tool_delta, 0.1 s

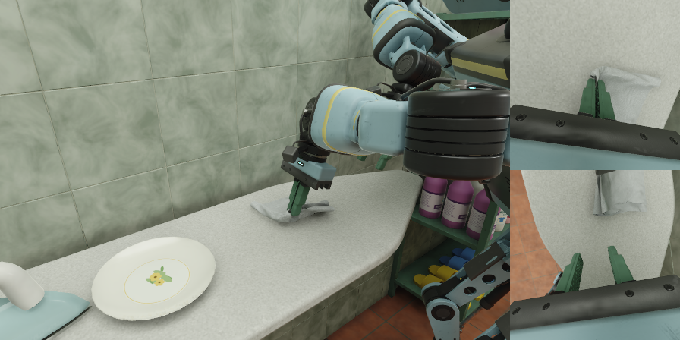R 258 279 684, -39 92 -11, -56 -14 82, 40. L 75 364 620, -28 95 -9, -56 -9 83, 2. Camera 1287, -1 40 92, 100 3 0

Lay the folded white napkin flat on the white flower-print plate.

R500500500 L532501503497503512502
